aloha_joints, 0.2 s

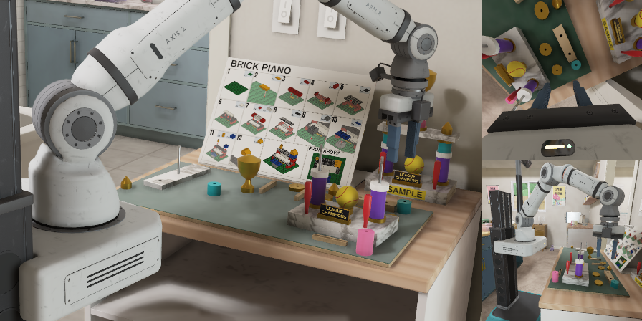R joints 29 45 73 0 62 75, 633 -319 147, 1 0 -100, 97 -26 1, 45. Torso joints 485. Base. Camera -814 -917 568, 79 54 -28, 57 -82 5
[0.510, 0.788, 1.273, 0.008, 1.074, 1.316, 0.41, 0.485, 0.000, 0.000, 0.000]

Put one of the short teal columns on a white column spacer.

[0.494, 0.854, 1.201, 0.008, 1.081, 1.166, 0.41, 0.485, 0.000, 0.000, 0.000]
